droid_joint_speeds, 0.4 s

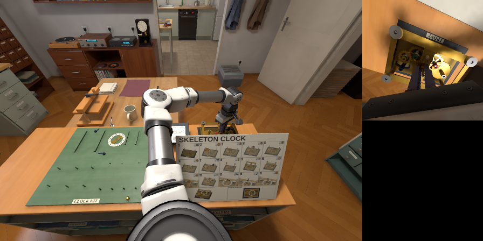R joints -16 97 104 86 82 77 78, 754 -247 80, -1 0 -100, -56 83 0, 10. Torso joints 669. Base. Camera 251 -2 662, 70 -2 -71, -3 -100 0

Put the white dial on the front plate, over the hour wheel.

[-0.01, 0.02, -0.02, 0.01, -0.02, 0.02, -0.01, 0.81, 0.000, 0.000, 0.000, 0.000]
